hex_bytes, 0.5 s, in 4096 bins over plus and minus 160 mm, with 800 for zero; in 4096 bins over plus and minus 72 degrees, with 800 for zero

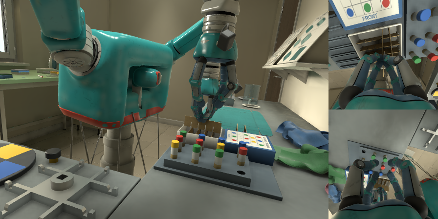R 97 64 406, 0 100 0, -65 0 76, 31, tips 0 -22 123, 22 0 123, 0 22 123, -22 0 123. L 133 154 611, 0 100 1, 25 1 -97, 0, tips 0 6 123, 8 0 122, 0 -7 123, -7 0 123. Base. Camera 250, 2 22 98, 100 -8 0

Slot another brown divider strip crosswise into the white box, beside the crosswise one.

800800800800800800C108008008008008008008008008008008008007ED80887B7F57EA6E8FFF80080080080080D8007F37FB8087FE80680F800800800
